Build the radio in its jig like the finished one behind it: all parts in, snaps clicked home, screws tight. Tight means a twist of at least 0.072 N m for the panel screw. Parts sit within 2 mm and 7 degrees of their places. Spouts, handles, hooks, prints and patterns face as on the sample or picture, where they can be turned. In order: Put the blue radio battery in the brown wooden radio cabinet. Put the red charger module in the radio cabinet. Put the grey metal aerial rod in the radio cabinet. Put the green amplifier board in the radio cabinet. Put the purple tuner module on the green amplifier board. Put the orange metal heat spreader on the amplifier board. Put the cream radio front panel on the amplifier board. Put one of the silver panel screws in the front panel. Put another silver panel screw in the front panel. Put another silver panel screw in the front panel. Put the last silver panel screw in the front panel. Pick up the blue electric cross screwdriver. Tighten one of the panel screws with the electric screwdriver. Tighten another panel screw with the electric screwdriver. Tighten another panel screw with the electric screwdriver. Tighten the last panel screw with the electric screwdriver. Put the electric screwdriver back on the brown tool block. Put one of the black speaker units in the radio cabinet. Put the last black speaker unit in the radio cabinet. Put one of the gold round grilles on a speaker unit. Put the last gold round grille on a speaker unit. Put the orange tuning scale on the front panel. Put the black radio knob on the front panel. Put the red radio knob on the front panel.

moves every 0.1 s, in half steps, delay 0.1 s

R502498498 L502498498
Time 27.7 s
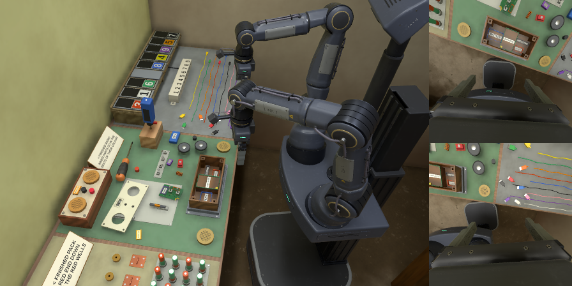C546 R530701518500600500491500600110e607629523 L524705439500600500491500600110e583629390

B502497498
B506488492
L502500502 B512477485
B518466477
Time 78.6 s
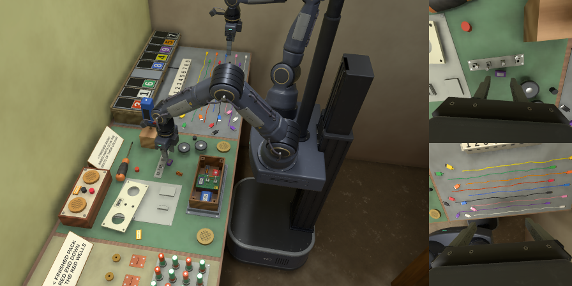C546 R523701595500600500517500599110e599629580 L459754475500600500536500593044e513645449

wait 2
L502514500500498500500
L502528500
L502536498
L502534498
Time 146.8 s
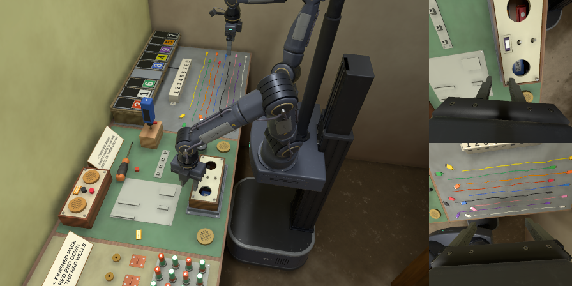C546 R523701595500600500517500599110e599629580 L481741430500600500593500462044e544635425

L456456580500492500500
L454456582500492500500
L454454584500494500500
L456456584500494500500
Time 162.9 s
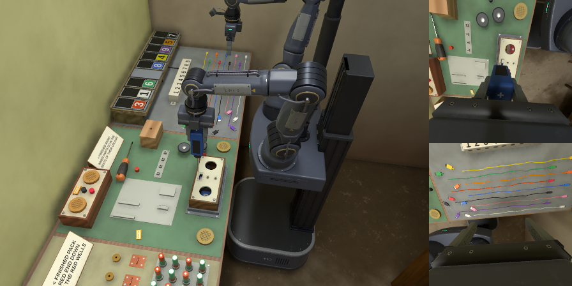C546 R523701595500600500517500599110e599629580 L491701452501600499599499485042e564630430

L516498586502504500500
L512500567
L509500549
L505502529
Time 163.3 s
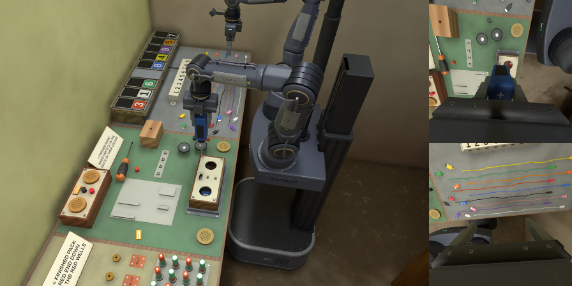C546 R523701595500600500517500599110e599629580 L493701467501600499599499484042e561630430

L504504516
L503504506
L504502502
L502500500
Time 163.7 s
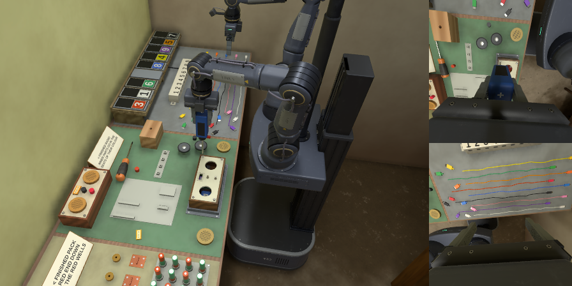C546 R523701595500600500517500599110e599629580 L493702469501600500599499484042e560630430

hold
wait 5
L502500498
L504504496
L504508496
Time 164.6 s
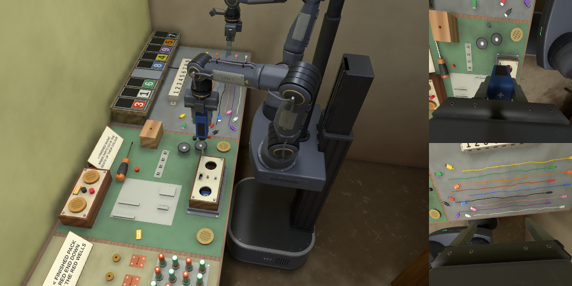C546 R523701595500600500517500599110e599629580 L493703469501600500599499484042e560630430

L502510498
L502510500
L502506500
L502506500
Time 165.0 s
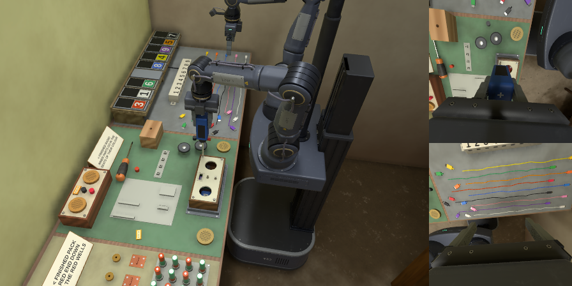C546 R523701595500600500517500599110e599629580 L494705469501600499599499484042e559630430

L502510500
hold
L502512500
hold
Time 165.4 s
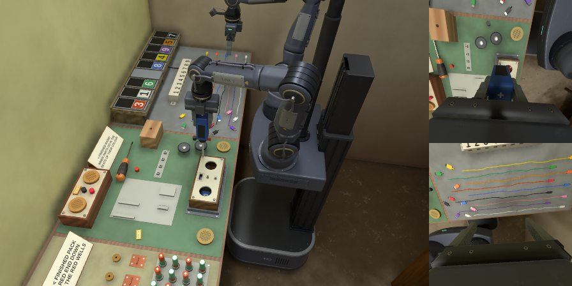C546 R523701595500600500517500599110e599629580 L494705469500600499599499484042e559630430

hold
hold
hold
hold
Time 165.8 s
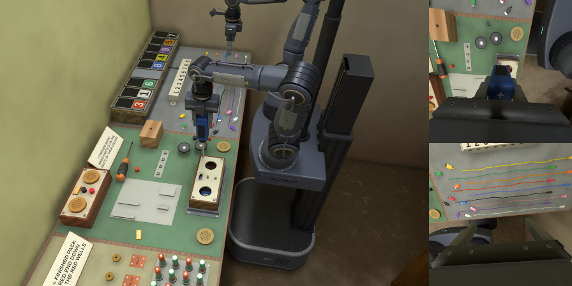C546 R523701595500600500517500599110e599629580 L494705469500600499599500484042e559630430

hold
hold
hold
L500512500
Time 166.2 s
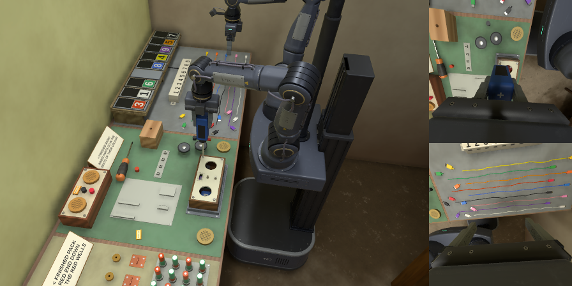C546 R523701595500600500517500599110e599629580 L494705469500600499599500484042e559630430

hold
hold
hold
hold
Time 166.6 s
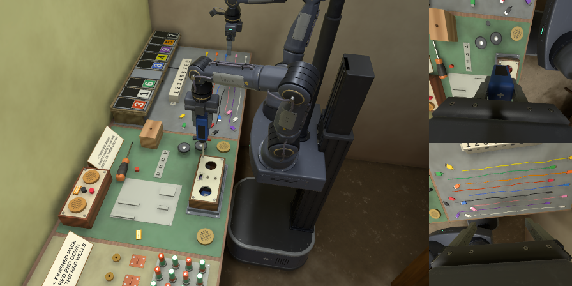C546 R523701595500600500517500599110e599629580 L494706469501600499599499484042e559630430

hold
hold
L502510498
hold
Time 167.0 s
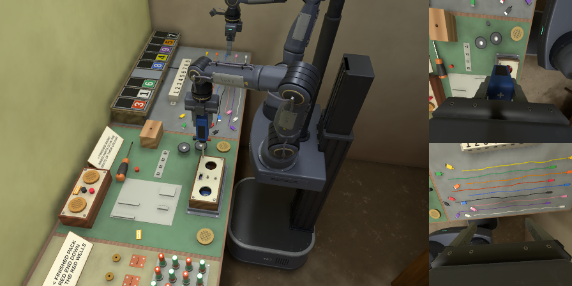C546 R523701595500600500517500599110e599629580 L494706469501600499599499484042e559630430

L502510500
hold
L502510500
hold
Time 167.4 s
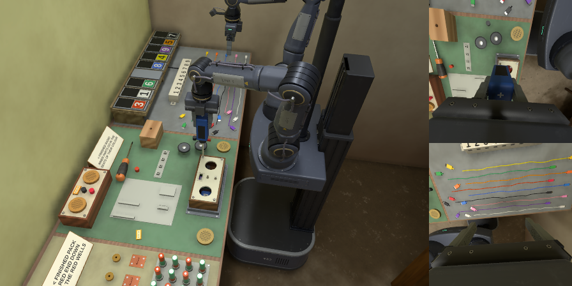C546 R523701595500600500517500599110e599629580 L494706469500600499599499484042e559630430

hold
hold
hold
L502510500
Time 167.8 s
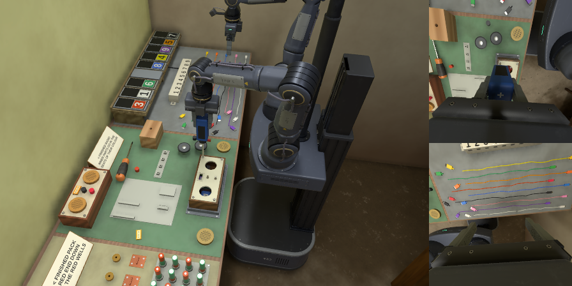C546 R523701595500600500517500599110e599629580 L494706469500600499599500484042e559630430

hold
hold
hold
hold
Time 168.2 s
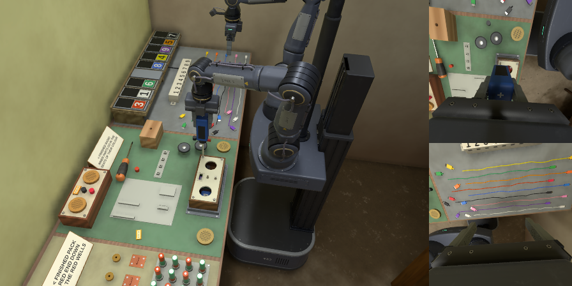C546 R523701595500600500517500599110e599629580 L494706469500600499599500485042e559630430

hold
hold
hold
hold
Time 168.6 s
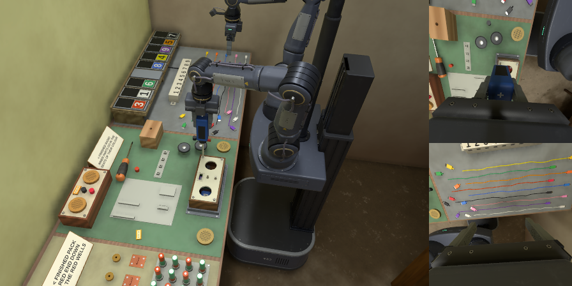C546 R523701595500600500517500599110e599629580 L494706469500600499599500485042e559630430

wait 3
L500508500500500500500
L500504500500496500500
L502496498502496500500
L502486498
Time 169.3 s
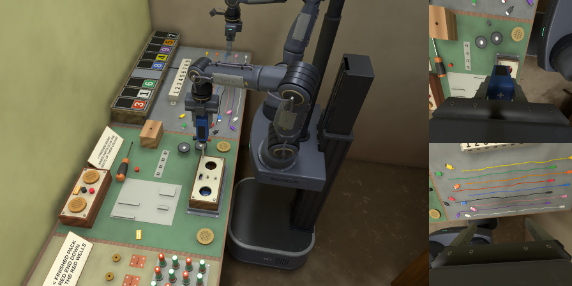C546 R523701595500600500517500599110e599630580 L494706469501600499599499487042e559630430

L502480500
L502480502
L502490500
hold
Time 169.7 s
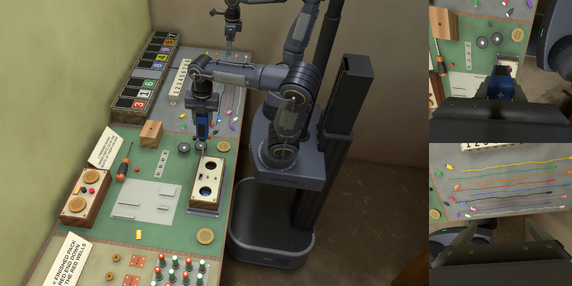C546 R523701595500600500517500599110e599629580 L494703469500600500599500487042e560630430

hold
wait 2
L514496497
L529494495
L553492493500504500500
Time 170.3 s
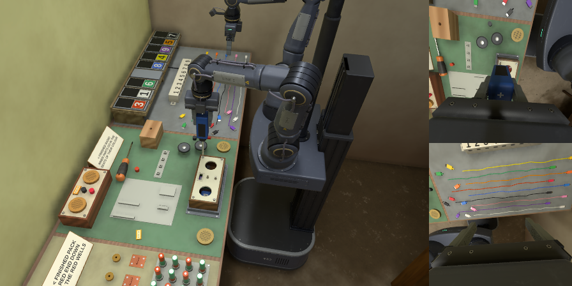C546 R523701595500600500517500599110e599629580 L494703469500600500599500487042e561630430

L569490491
L567492488500504500500
L555496491500504500500e558504504
L537498493
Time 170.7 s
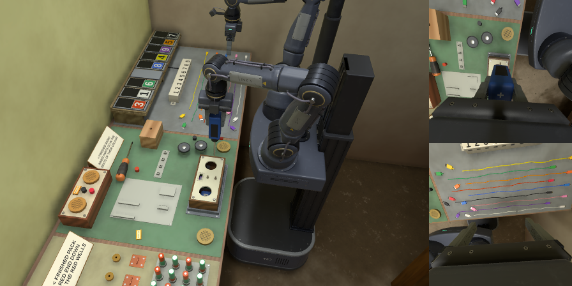C546 R523701595500600500517500599110e599629580 L508702467500600500599500484042e577631429

L522498496
L512500497
L506500499
L504500500
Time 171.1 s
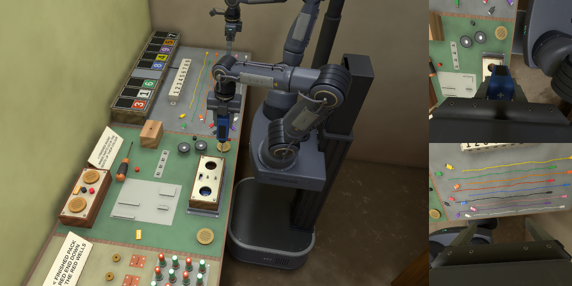C546 R523701595500600500517500599110e599629580 L512702466500600500599500484042e580631430

hold
hold
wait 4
L502502498
L502506498
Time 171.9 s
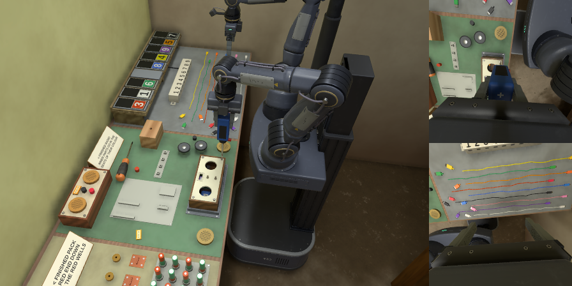C546 R523701595500600500517500599110e599629580 L512703466500600500599500484042e580631430

L502508500
L500510500
L500508500
L502506500
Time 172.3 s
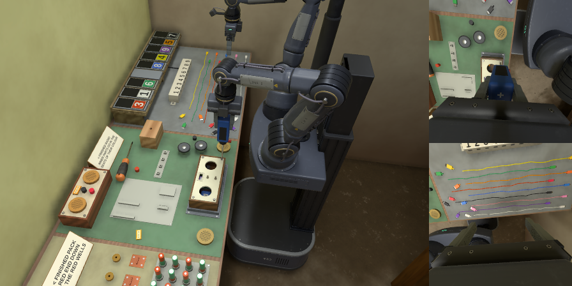C546 R523701595500600500517500599110e599629580 L512705466500600499599500484042e580631430

L502506500
L502508500
L502510500
hold
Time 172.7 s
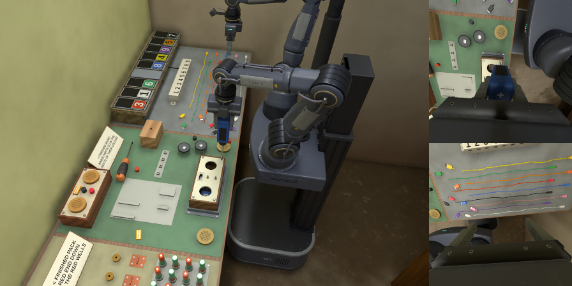C546 R523701595500600500517500599110e599629580 L512705466500600499599500484042e580631430

hold
hold
L502512500
hold
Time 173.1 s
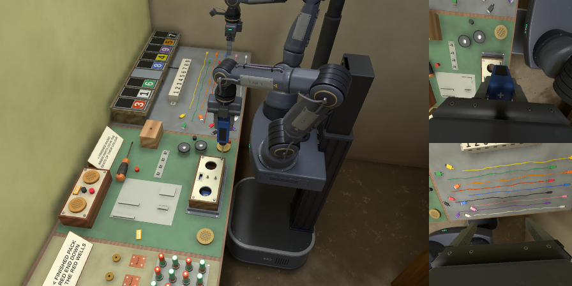C546 R523701595500600500517500599110e599629580 L513705466500600499599500484042e580631430

hold
hold
hold
hold
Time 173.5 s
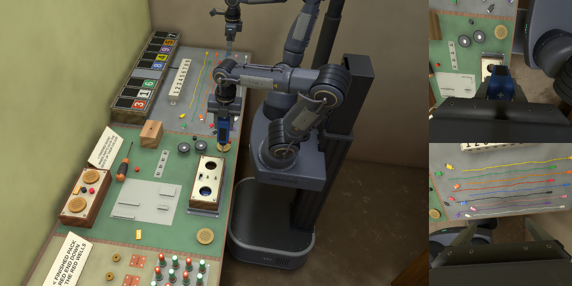C546 R523701595500600500517500599110e599629580 L513706466500600499599500484042e580631430

hold
hold
L502510500
hold
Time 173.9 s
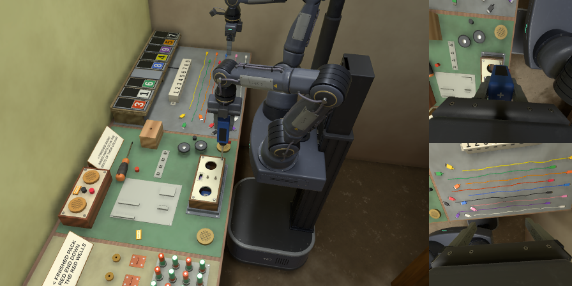C546 R523701595500600500517500599110e599629580 L513706466500600499599500484042e580631430

hold
L502510500
hold
hold
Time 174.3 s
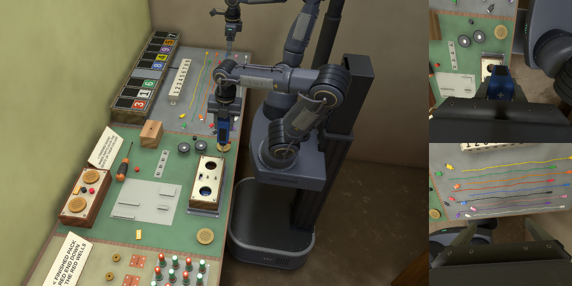C546 R523701595500600500517500599110e599629580 L513706466500600499599500484042e580631430

L500510500
hold
L502510500
hold
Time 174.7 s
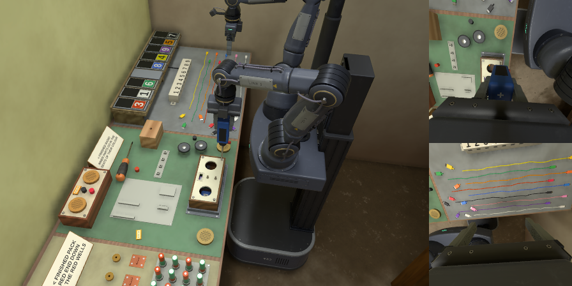C546 R523701595500600500517500599110e599629580 L512706466500600499599500484042e579631430

L502510500
hold
hold
hold
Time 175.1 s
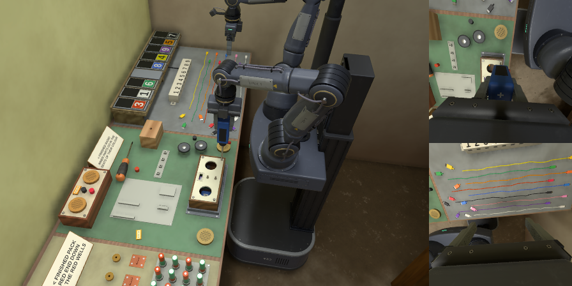C546 R523701595500600500517500599110e599629580 L512706466500600499599500484042e579631430

L502510498
hold
hold
L502510500
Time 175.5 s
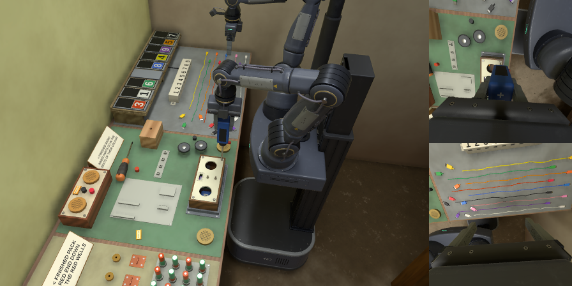C546 R523701595500600500517500599110e599629580 L512706466500600499599500485042e580631430

hold
hold
hold
hold
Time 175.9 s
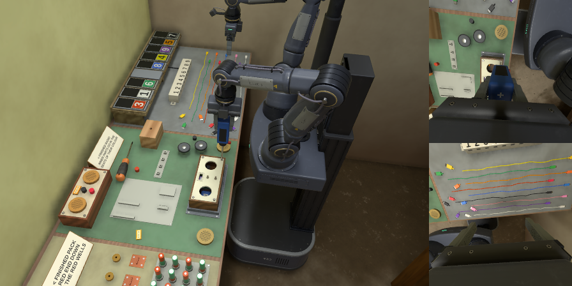C546 R523701595500600500517500599110e599629580 L513706466500600499599500485042e580631430

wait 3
L502508500500500500500
L502506500500496500500
L502496500502496500500
L502488498
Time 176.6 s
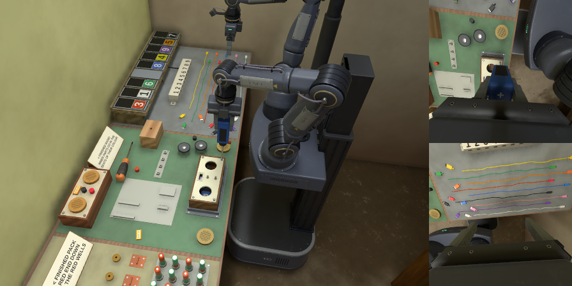C546 R523701595500600500517500599110e599629580 L513706466500600499599500487042e580631430

L502482500
L500480500
hold
hold
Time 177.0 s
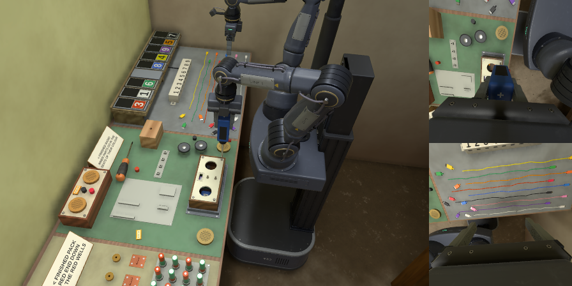C546 R523701595500600500517500599110e599629580 L512703466500600500599500487042e581631430

L502498500
hold
L502498498
L499496490
L498496476
L494492453
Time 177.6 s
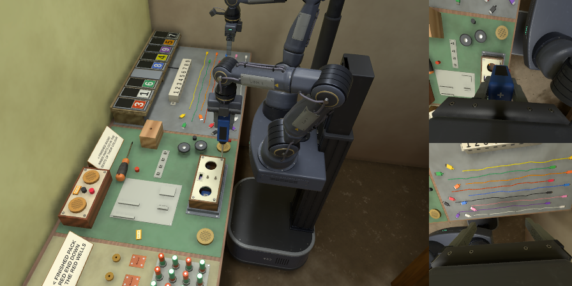C546 R523701595500600500517500599110e599629580 L512703465500600500599500487042e581631430

L491490431500502500500
L488490414
L487490404498502500500
L487490402498502500500
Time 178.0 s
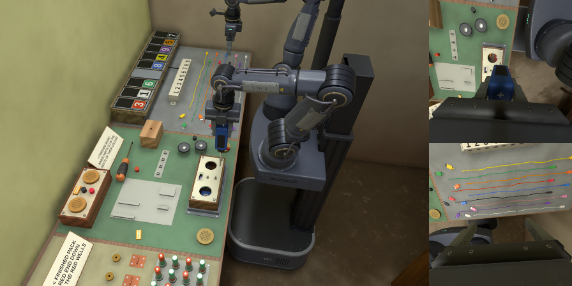C546 R523701595500600500517500599110e599629580 L510702452500600501599500487042e585632431

L485492402498504500500
L487494406
L488498412
L490500433500502502500
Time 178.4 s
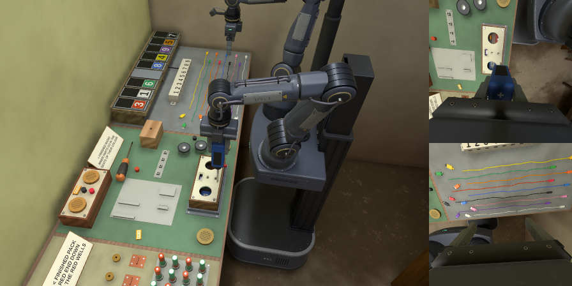C546 R523701595500600500517500599110e599629580 L507701429501600500599499484042e583631433

L493502451
L497502472
L498504484
L499504492
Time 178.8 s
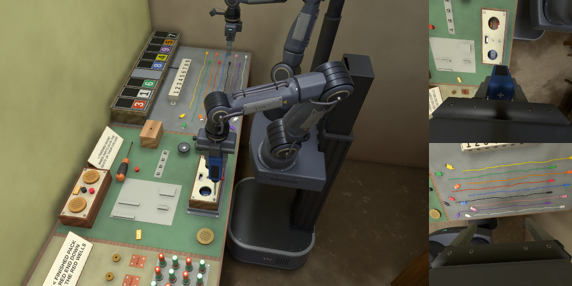C546 R523701595500600500517500599110e599629580 L505702419500600500599500484042e581630433

L500502496
hold
hold
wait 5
L500502500
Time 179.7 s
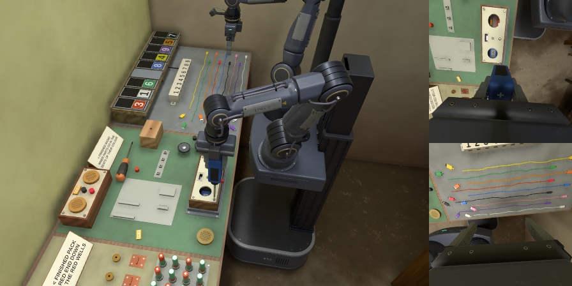C546 R523701595500600500517500599110e599629580 L505703418500600500599500484042e581630433

L500506500
L502510500
L502510500
L502508502
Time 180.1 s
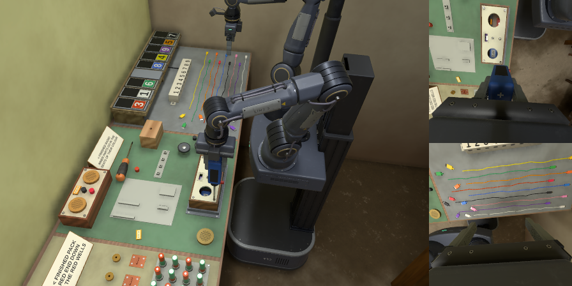C546 R523701595500600500517500599110e599629580 L505705418500600500599500484042e580630433

L502506502
L502508500
L500510500
L500512500
